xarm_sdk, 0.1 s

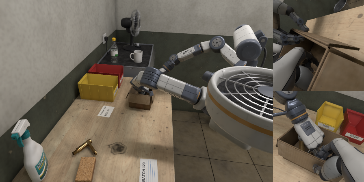R 511 85 994, -24 30 -92, 72 69 4, 7, tips 15 37 123, 20 59 125, 5 59 125, -13 58 122, -27 58 109. L 541 170 922, 28 6 -96, -27 96 -2, 23, tips 15 -20 124, 15 -73 125, 6 -43 72, -10 -41 61, -22 -40 55. Camera -211 789 1587, 67 -52 -53, -60 -80 2
right.set_servo_cartesian([510.6, 84.5, 994.3, 177.5, -22.7, 134.7])
right.set_gripper_position(61)
right.move_thumb(15.3, 36.9, 122.9)
right.move_index(20.3, 58.7, 124.9)
right.move_middle(4.5, 58.9, 125.0)
right.move_ring(-12.9, 58.0, 122.2)
right.move_little(-26.7, 57.9, 108.8)
left.set_servo_cartesian([541.4, 170.0, 922.5, -178.7, 16.4, -164.0])
left.set_gripper_position(207)
left.move_thumb(15.1, -19.8, 124.3)
left.move_index(15.5, -73.3, 125.1)
left.move_middle(6.1, -43.0, 71.9)
left.move_ring(-10.3, -41.2, 61.2)
left.move_little(-22.2, -40.1, 55.5)

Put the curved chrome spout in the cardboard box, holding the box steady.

right.set_servo_cartesian([510.6, 84.6, 994.2, 177.5, -22.7, 134.8])
right.set_gripper_position(0)
right.move_thumb(14.6, 51.2, 117.5)
right.move_index(20.0, 46.7, 120.2)
right.move_middle(4.6, 56.7, 124.1)
right.move_ring(-12.6, 56.3, 121.3)
right.move_little(-26.7, 58.0, 108.8)
left.set_servo_cartesian([541.4, 170.0, 934.4, -178.7, 16.4, -164.0])
left.set_gripper_position(214)
left.move_thumb(15.0, -18.7, 124.1)
left.move_index(15.4, -73.1, 125.1)
left.move_middle(5.8, -43.7, 73.5)
left.move_ring(-10.3, -40.2, 66.2)
left.move_little(-21.2, -40.1, 57.5)
